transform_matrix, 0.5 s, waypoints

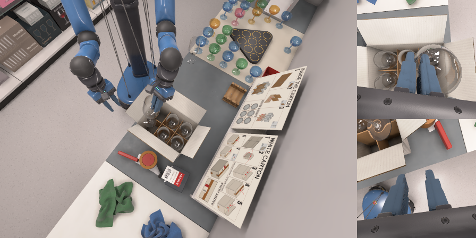R 639 -130 367, 32 19 -93, 58 -81 3, 30. L 715 54 434, 38 -36 -85, -84 -52 -16, 10. Base. Camera 994 37 1105, -30 14 -94, 23 97 7
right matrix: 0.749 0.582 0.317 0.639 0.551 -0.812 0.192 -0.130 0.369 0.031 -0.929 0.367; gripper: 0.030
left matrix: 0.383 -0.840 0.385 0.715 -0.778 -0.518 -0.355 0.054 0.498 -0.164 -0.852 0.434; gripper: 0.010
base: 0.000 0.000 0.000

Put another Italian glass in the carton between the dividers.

left matrix: 0.429 -0.852 0.301 0.727 -0.837 -0.500 -0.223 0.024 0.340 -0.156 -0.927 0.332; gripper: 0.000
